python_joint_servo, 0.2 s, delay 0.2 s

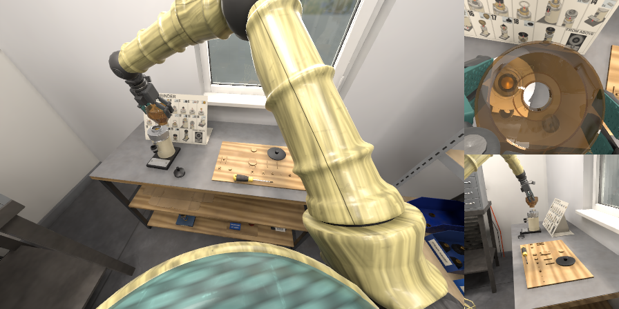R joints 129 -4 46 75 -57 -66 90, 860 139 293, 29 -18 -94, -51 -86 0, 107. Torso joints 613. Camera 130 -21 665, 69 -18 -70, -26 -97 0
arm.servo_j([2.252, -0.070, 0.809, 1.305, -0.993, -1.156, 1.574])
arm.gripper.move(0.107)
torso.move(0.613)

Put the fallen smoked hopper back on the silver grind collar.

arm.servo_j([2.194, -0.147, 0.807, 1.205, -1.033, -1.125, 1.508])
arm.gripper.move(0.103)
